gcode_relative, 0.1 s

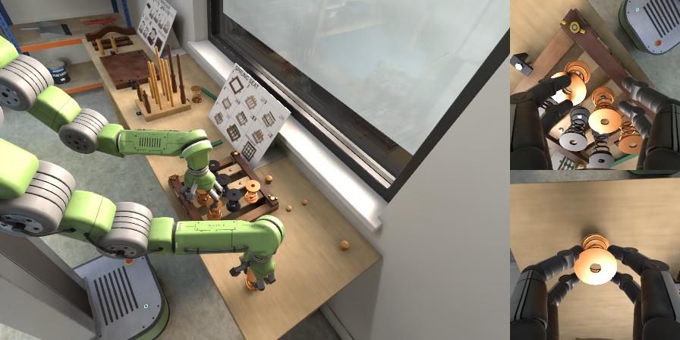R 496 -417 74, 0 0 -100, -1 100 0, 28, tips 19 -21 146, 18 23 146, -18 23 146, -18 -22 146. L 464 -124 127, 3 -3 -100, -71 70 -4, 64, tips 18 42 146, 18 -38 145, -18 -38 145, -18 41 146. Base. Camera 258 -636 911, 42 51 -75, 84 -54 9

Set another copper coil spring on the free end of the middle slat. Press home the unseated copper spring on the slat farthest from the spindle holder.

T1 G91 G1 X0.0 Y0.0 Z0.0 A0.0 B0.0 C0.0 S13.6
T2 G91 G1 X0.3 Y-0.3 Z1.5 A0.0 B0.0 C0.0 S70.7
T2 M100 (index) 0.0 -0.8 1.0
